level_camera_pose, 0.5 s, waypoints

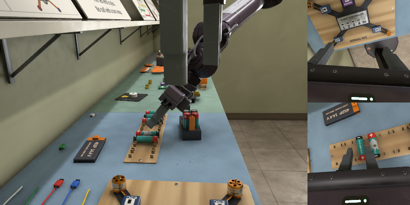R -12 265 689, -63 77 2, 24 17 96, 26. L 46 44 294, 0 100 0, 45 0 89, 110. Base. Camera 333, -1 29 96, 100 4 0
R497566422437577502524517596026 L511511323500600500545500589110 B500500500

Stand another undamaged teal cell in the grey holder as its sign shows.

R496571422436577508513500599026 L512511323
